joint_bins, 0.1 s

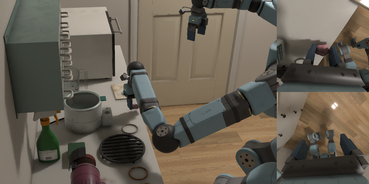R joints 98 29 -82 100 -81 100 -108, 563 -103 259, 0 0 -100, 0 -100 0, 94. L joints 54 43 -51 95 64 -103 8, 623 320 39, 0 0 -100, -53 -85 0, 40. Torso joints 192. Camera -247 1540 954, 50 -71 -49, -81 -58 2

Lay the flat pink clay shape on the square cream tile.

128 128 128 128 128 128 128 255 132 122 126 121 126 127 128 103 128
